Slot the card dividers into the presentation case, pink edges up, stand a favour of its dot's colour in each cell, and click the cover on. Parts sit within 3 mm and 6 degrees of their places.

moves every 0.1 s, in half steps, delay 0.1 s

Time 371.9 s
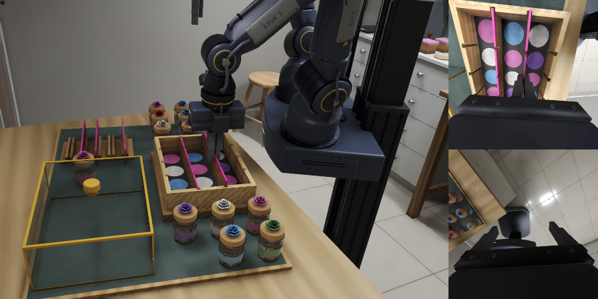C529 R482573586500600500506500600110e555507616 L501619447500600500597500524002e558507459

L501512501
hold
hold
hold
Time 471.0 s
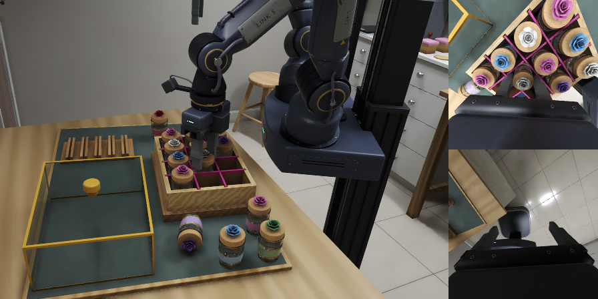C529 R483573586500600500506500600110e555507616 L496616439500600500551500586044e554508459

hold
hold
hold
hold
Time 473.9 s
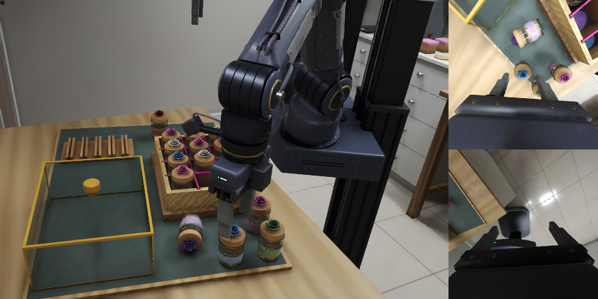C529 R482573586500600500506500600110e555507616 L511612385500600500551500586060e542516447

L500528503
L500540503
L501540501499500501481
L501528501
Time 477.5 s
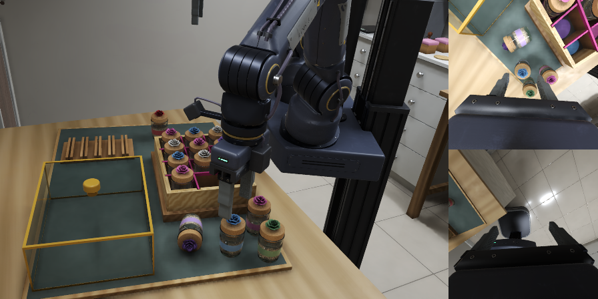C529 R482573586500600500506500600110e555507616 L511609393500600500551500586060e547512452

L500508503
hold
hold
hold
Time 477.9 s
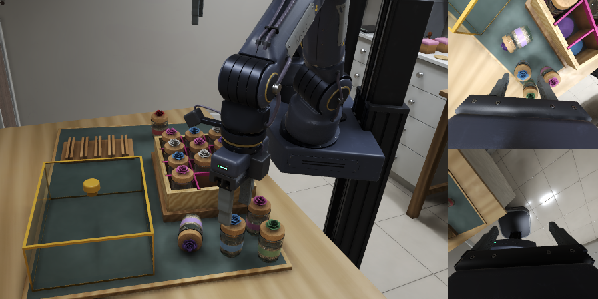C529 R482573586500600500506500600110e555507616 L511612393500600500551500586060e546513451

L503512500
L503528500
L501538501
L503540503501500499482
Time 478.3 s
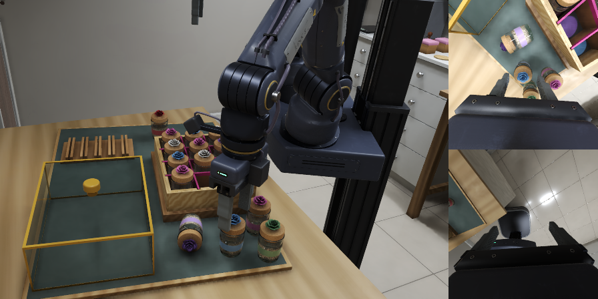C529 R482573586500600500506500600110e555507616 L511616393500600500551500586060e545514450

L504528501
L503516500
hold
hold
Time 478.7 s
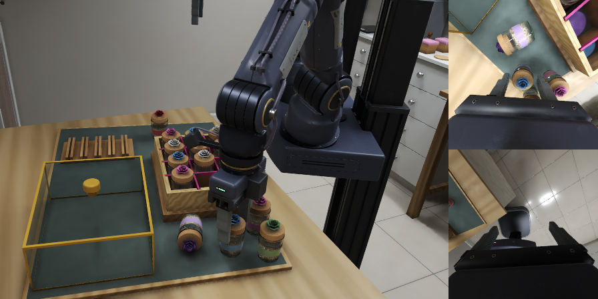C529 R482573586500600500506500600110e555507616 L511621393501600500551499586052e542516448

L500498503500500500460
L501498501499500501490
L501494501499500501490
L501480501500500500490
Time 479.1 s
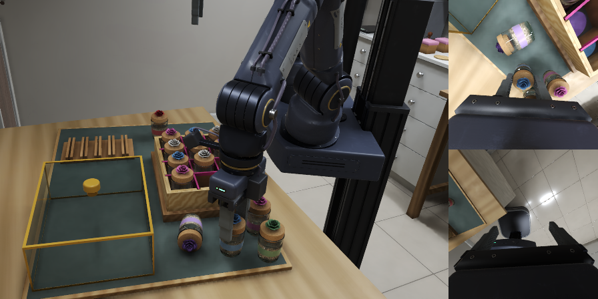C529 R482573586500600500506500600110e555507616 L511621393500600500551500586044e542516448

L502458504
L502428518
L504408537
L506412568
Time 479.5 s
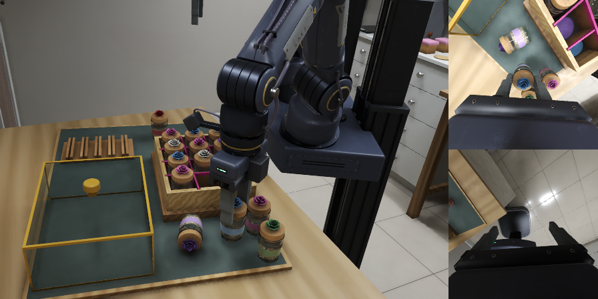C529 R482573586500600500506500600110e555507616 L511611395500600500551500586044e545513451

L505436592
L506456606
L506468612
L506478600
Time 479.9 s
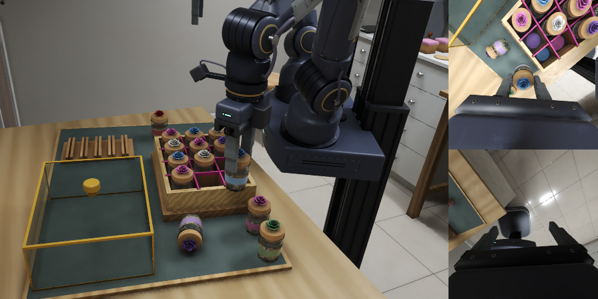C529 R482573586500600500506500600110e555507616 L512598414500600499551500586044e563506461

L505488583
L504506555
L503524527
L500532508501500501500
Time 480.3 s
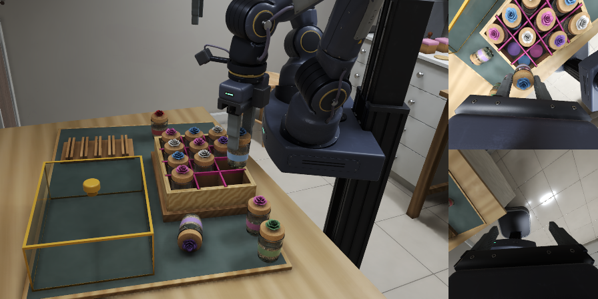C529 R482573586500600500506500600110e554507616 L513598429500600500551500586044e574505464

L500530503
L501520501
L503508500
L503502500
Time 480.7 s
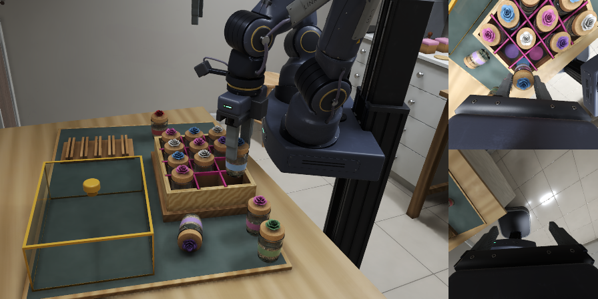C529 R482573586500600500506500600110e555507616 L513603429500600500551500586044e572505463

hold
hold
hold
L503510500
L503526500
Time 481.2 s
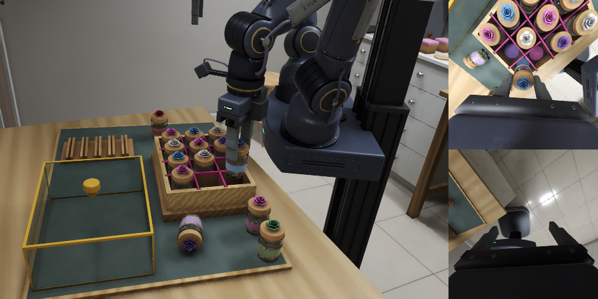C529 R482573586500600500506500600110e555507616 L513604429500600500551500586044e571505463

L503544500
L503554500
L503546500
L503532503499500501516
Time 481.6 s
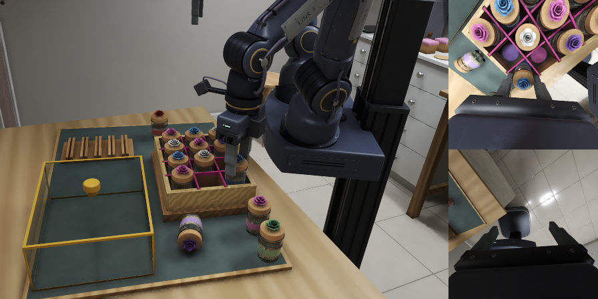C529 R482573586500600500506500600110e555507616 L513614429500600500551499586044e566506462

hold
hold
L503500500
hold
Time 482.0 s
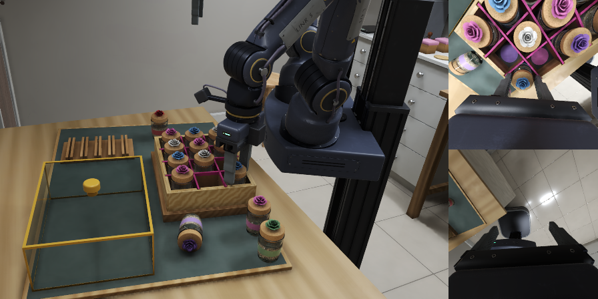C529 R482573586500600500506500600110e555507616 L513616429500600500551500586057e563506461

hold
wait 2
L501470501
L500444500501504501500
L495442487503516506500
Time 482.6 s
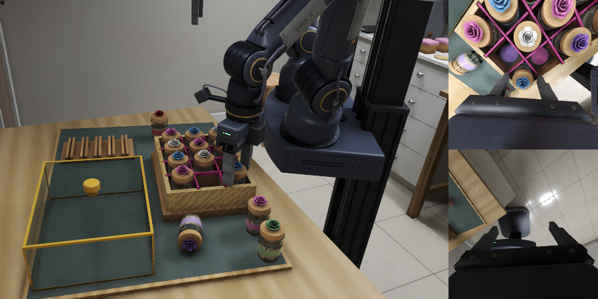C529 R482573586500600500506500600110e555507616 L513615429500600500551500586060e565506461

L489456476505526507500
L483470465505532510500
L483484460506532511500
L484490458508534512500
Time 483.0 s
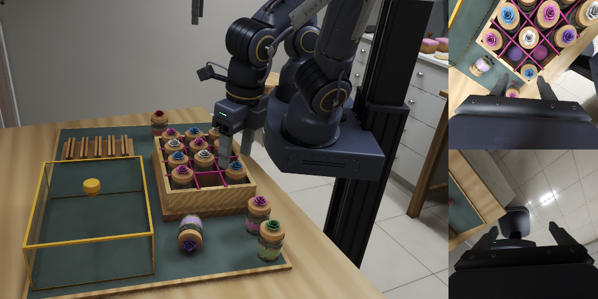C529 R482573586500600500506500600110e555507616 L511605425495600503564501576060e568506462

L483494457508534512500
L483496457506534511500
L481498456506534511500
L481500456506534511500
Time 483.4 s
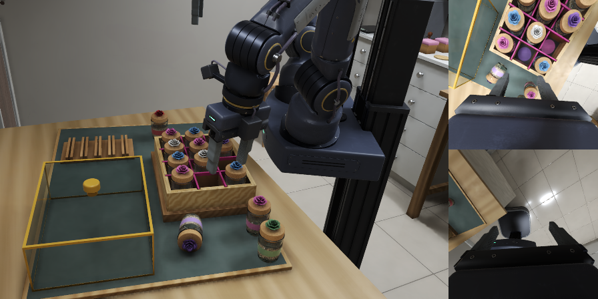C529 R482573586500600500506500600110e555507616 L507604415489599511581503559060e559507459

L480504451506536511500
L481508450508536512500
L481508450508534512500
L481510450506534511500
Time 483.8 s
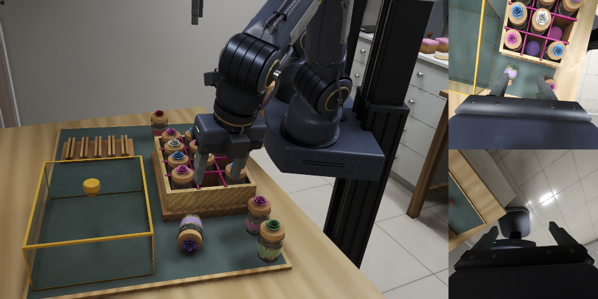C529 R482573586500600500506500600110e555507616 L502605405485597520593507536060e548512453

L481514453505534513500
L481522453505534513500
L483530457506532511500
L487536467506526508500
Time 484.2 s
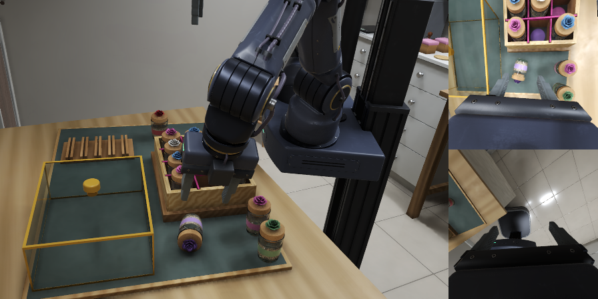C529 R482573586500600500506500600110e555507616 L497608395483594529598514513060e538521443

L493536478505518507500
L498522490502510504500
hold
L501498501499500501500
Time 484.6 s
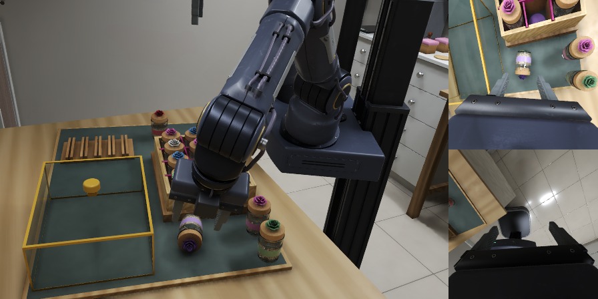C529 R482573586500600500506500600110e555507616 L495615389483592535598518499060e534530435

L501498501
L502502504
L496524513
L492546520
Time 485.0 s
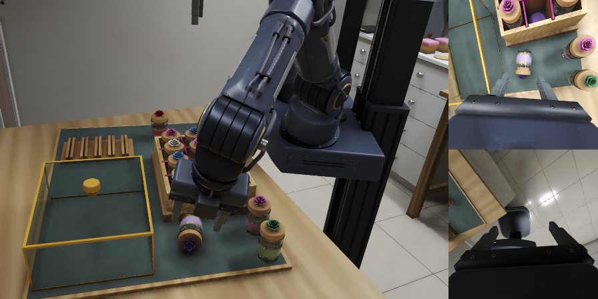C529 R482573586500600500506500600110e555507616 L495615389482592534598519499060e534529435

L490558523
L491556522
L495538517
L496522513
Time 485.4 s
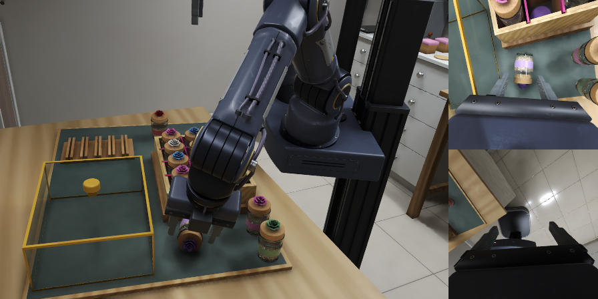C529 R482573586500600500506500600110e555507616 L493627393483592534598519499060e531532434

L499508507
hold
hold
L503498500500500500460
L501498501500500500460
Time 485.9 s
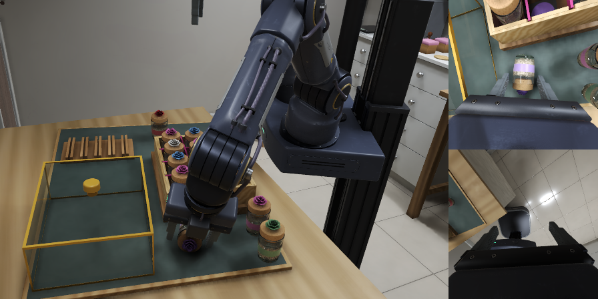C529 R482573586500600500506500600110e555507616 L492630395482592534598519499060e531532434

L501498501500500500460
hold
L501498501500500500460
L503498503500500500460
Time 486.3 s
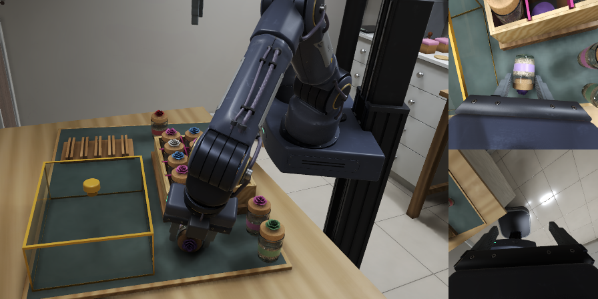C529 R482573586500600500506500600110e555507616 L492630395483592534598519499045e531533434

L503494500500500500490
L509472490500500500490
L515444478499500501490
L512420481494498500500
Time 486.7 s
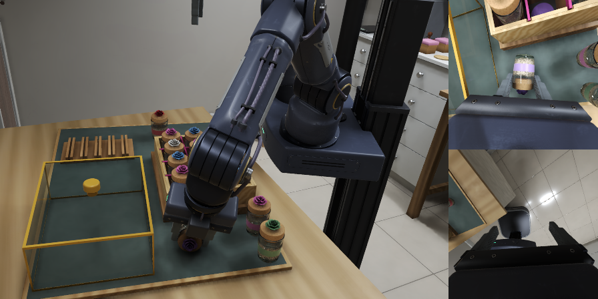C529 R482573586500600500506500600110e555507616 L493628394483592535598519499044e531532434

L505408491491498498500
L495410506481496494500
L489420517470492491500
L484438526466490490500
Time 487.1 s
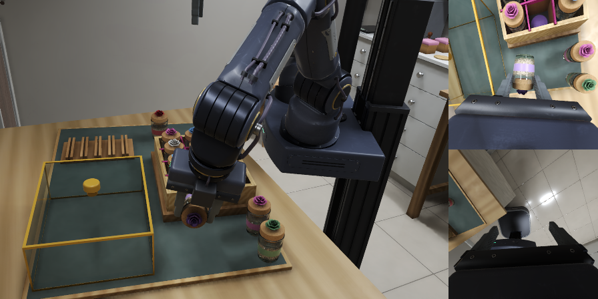C529 R482573586500600500506500600110e555507616 L493611391484595527599517499044e536524440

L479452532463490490500
L472466539464490489500
L464474545464490489500
L458478551464488489500e506478544
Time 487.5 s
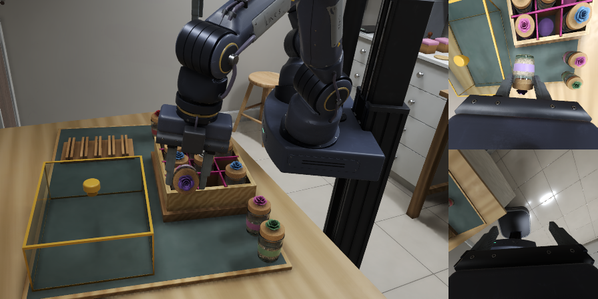C529 R482573586500600500506500600110e555507616 L489601398490599500599510503044e542513453

L453480557463488490500e495484541
L452484559464490492500
L450488560464490492500
L448490566463490490500
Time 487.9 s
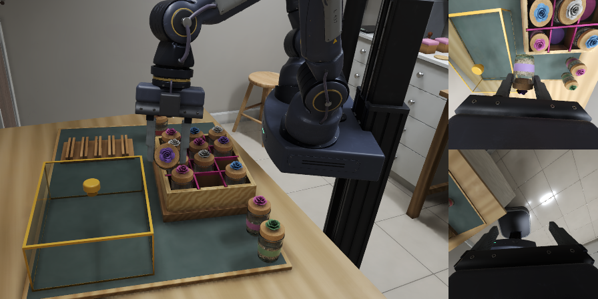C529 R482573586500600500506500600110e555507616 L479597409498596474599504509044e542509461

L448494566463490490500
L448498566466490490500
L446500570467488491500
L446504570467488491500
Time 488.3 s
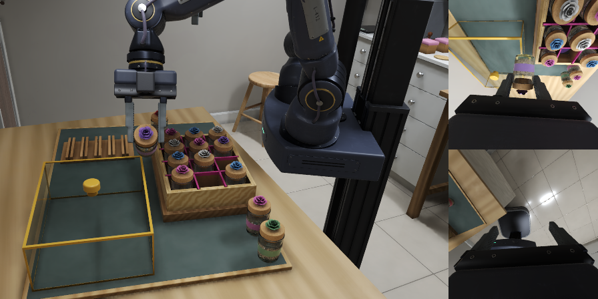C529 R482573586500600500506500600110e555507616 L468596423507586449599501515044e531511471

L448506569466490490500
L449510567463490490500
L454516561464490492500
L462528550466490490500
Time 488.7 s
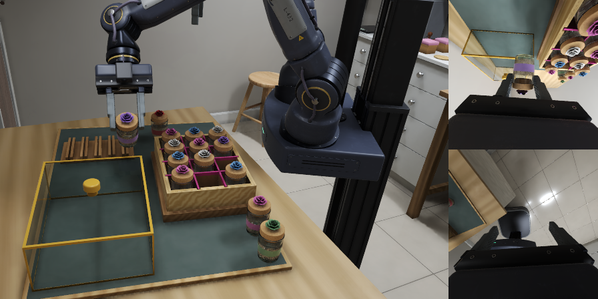C529 R482573586500600500506500600110e555507616 L456597438517569430597499523044e514519487

L468544544466490490500
L479562529467492491500
L489576517474494493500
L496572507483496495500
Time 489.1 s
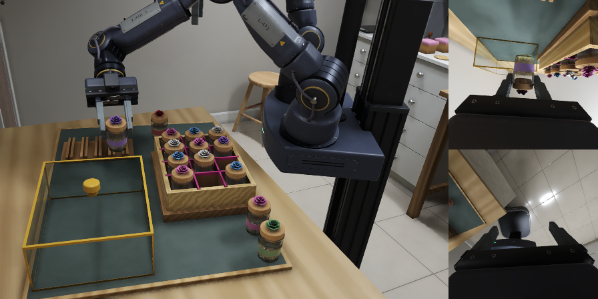C529 R482573587500600500506500600110e555507616 L449606447527548417595500530044e499535501

L501556501491496498500
L503530500
L503510500
hold
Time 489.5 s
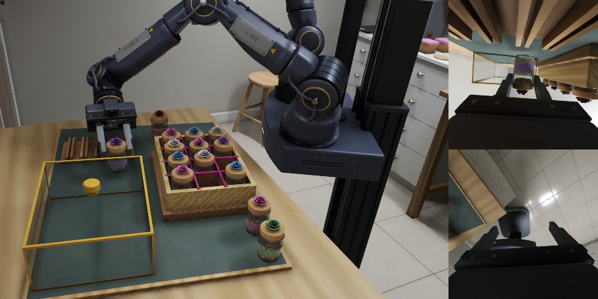C529 R482573586500600500506500600110e555507616 L448619448531540414594500533044e492547505

hold
L501508499
L501518499
L501518499
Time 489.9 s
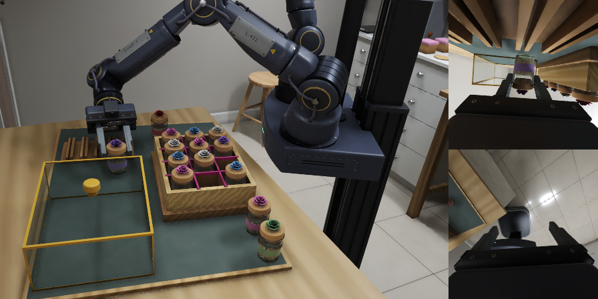C529 R482573587500600500506500600110e555507616 L448620448530541414594500533044e492547505

L501512501500500500517
hold
hold
hold
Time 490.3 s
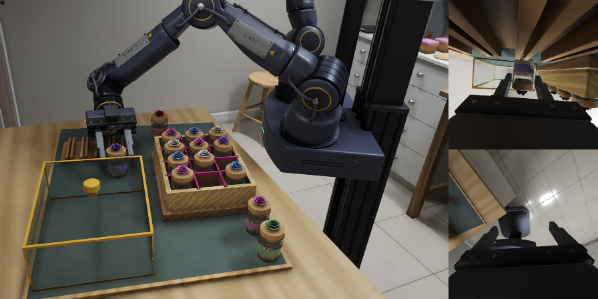C529 R482573587500600500506500600110e555507616 L448622448530540414594500533056e491549505

L501496501501500501500
L499482513507496507500
L495470523515490514500
L495464526522484520500
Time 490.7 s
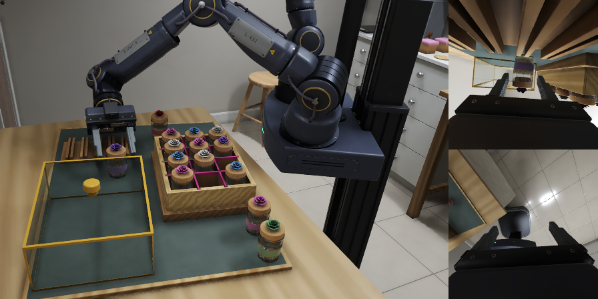C529 R482573587500600500506500600110e555507616 L448620450531544416594502535061e491547505

L497468521526482522500
L499476513526482522500
L502480507526482522500
L502484504526482522500
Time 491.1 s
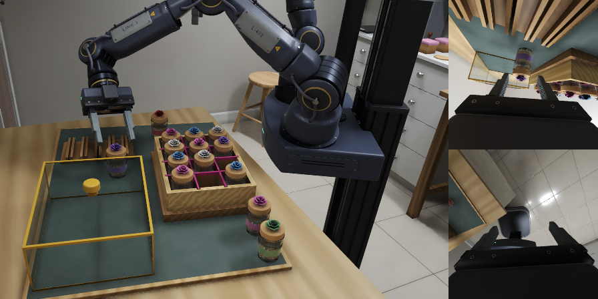C529 R482573587500600500506500600110e555507616 L447614454532564430588508548061e495539499

L501486501526482522500
L501490501528480523500
L501492501526482522500
L501494501526482522500
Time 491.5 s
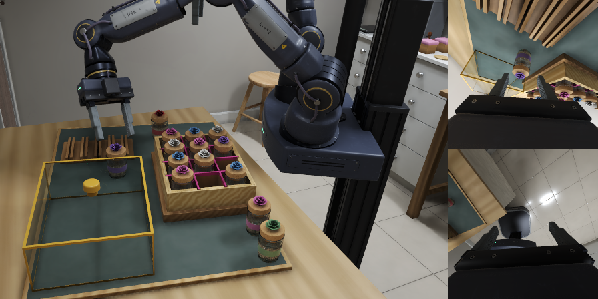C529 R482573586500600500506500600110e555507616 L447612454529581449579510561061e500532491

L503496500526482522500
L501496499526482522500
L503496494526482522500
L504500493526482522500
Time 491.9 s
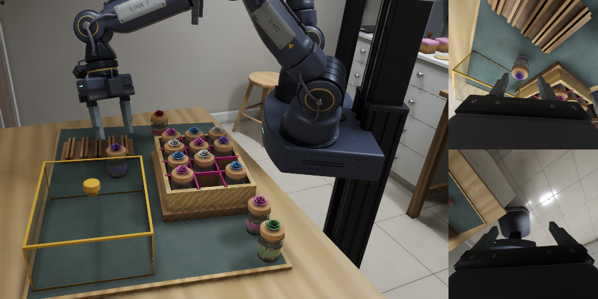C529 R482573586500600500506500600110e555507616 L447611454521593469568509572061e505527482

L504500490528482523500
L505498486528482523500
L506498484525482523500
L505498486521484519500
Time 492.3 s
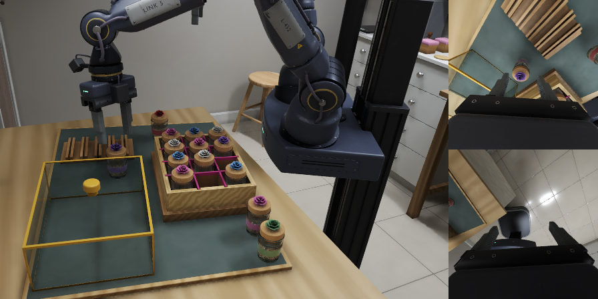C529 R482573586500600500506500600110e555507616 L447611452508599490557504582061e512522473

L504498490516488512500
L503498494509494508500
hold
L503498500500500500500
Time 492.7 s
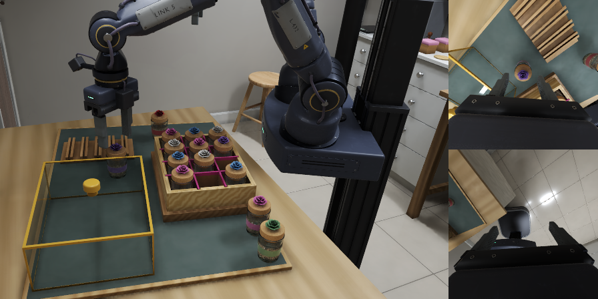C529 R482573586500600500506500600110e555507616 L447611450500600500551500586061e516520468

hold
hold
L503514500
L504528501e489506506
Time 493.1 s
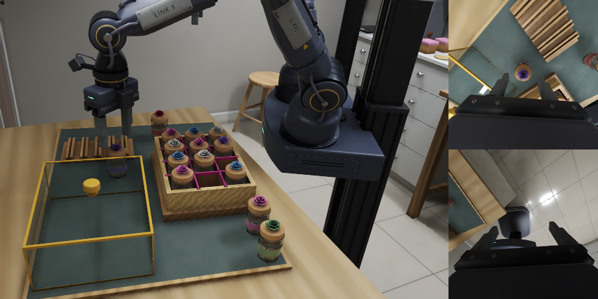C529 R482573586500600500506500600110e555507616 L447612450500600500551500586061e516520467

L504542501
L503542503500500503480
L501532501
L501516501500500500500
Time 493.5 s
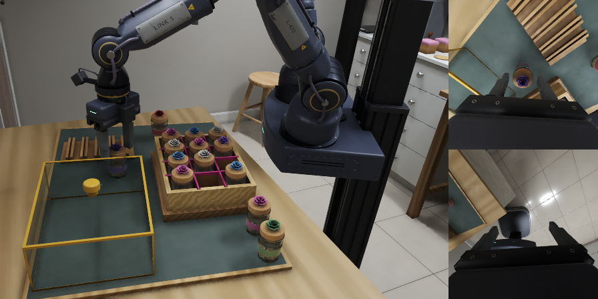C529 R482573586500600500506500600110e555507616 L448620450500600500551500586061e514522468

L501504501
hold
L503498500500500500460
L501498501500500500490
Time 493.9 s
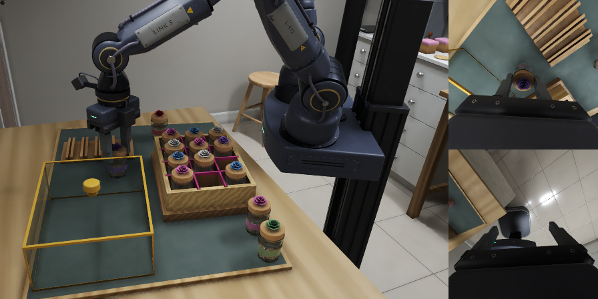C529 R482573586500600500506500600110e555507616 L448622450500600500551500586045e513523468

L503496500500500500490
L503480500500500500490
L507458498
L518428495
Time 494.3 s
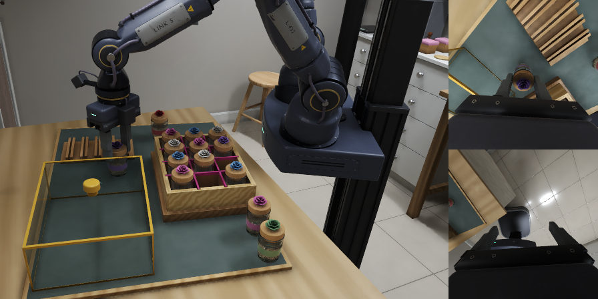C529 R482573586500600500506500600110e555507616 L448619450500600500551500586044e513522468

L533408487
L557406476
L576420467500502500500
L592438459
